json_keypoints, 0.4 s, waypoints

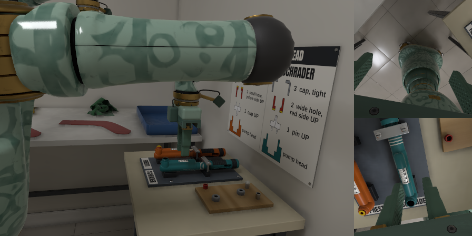R 490 -192 91, 1 1 -100, -56 -83 -1, 28. L 439 174 320, 0 0 -100, 0 -100 0, 110. Base. Camera -16 -592 330, 74 63 -24, 65 -75 6
{"right": {"points": [488.7, -193.0, 210.6, 503.0, -172.5, 90.8, 476.1, -211.9, 90.4]}, "left": {"points": [439.0, 174.2, 439.8, 438.9, 109.0, 319.9, 438.8, 239.0, 319.7]}, "base": [0.0, 0.0, 0.000]}

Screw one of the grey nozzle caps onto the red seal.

{"right": {"points": [456.3, -323.7, 172.3, 470.1, -303.7, 52.4, 443.3, -343.2, 52.2]}, "left": {"points": [438.9, 174.0, 439.8, 439.0, 108.9, 319.9, 438.8, 238.9, 319.8]}, "base": [-0.1, -0.1, 0.000]}
